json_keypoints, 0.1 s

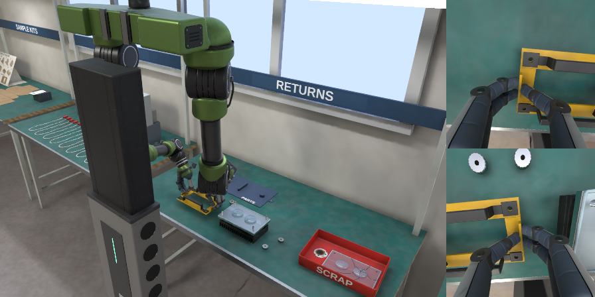R 393 44 829, 0 0 -100, 1 -100 0, 0, tips 0 -7 144, 12 8 146, -12 8 147. L 391 238 829, 0 0 -100, 0 -100 0, 0, tips 0 6 144, 12 -9 146, -12 -9 146. Base. Camera -677 -916 1862, 68 58 -45, 65 -76 0
{"right": {"points": [392.6, 44.4, 948.6, 392.6, 53.8, 828.6, 392.8, 33.8, 828.7], "thumb": [0.0, -7.2, 144.3], "index": [11.5, 8.2, 146.1], "middle": [-11.5, 8.0, 146.6]}, "left": {"points": [391.1, 237.5, 948.6, 390.8, 227.6, 828.6, 390.8, 247.6, 828.6], "thumb": [0.0, 6.5, 143.7], "index": [11.5, -9.0, 145.6], "middle": [-11.5, -8.8, 146.0]}, "base": [0.0, 0.0, 0.000]}

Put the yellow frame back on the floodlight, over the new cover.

{"right": {"points": [392.4, 44.7, 951.1, 392.5, 54.3, 831.0, 392.7, 34.1, 831.1], "thumb": [0.0, 10.0, 135.2], "index": [11.5, -7.3, 138.8], "middle": [-11.5, -9.0, 139.0]}, "left": {"points": [391.3, 238.0, 951.9, 390.9, 227.9, 831.9, 390.9, 247.9, 831.9], "thumb": [0.0, -9.4, 135.0], "index": [11.5, 4.6, 139.3], "middle": [-11.5, 6.9, 138.7]}}
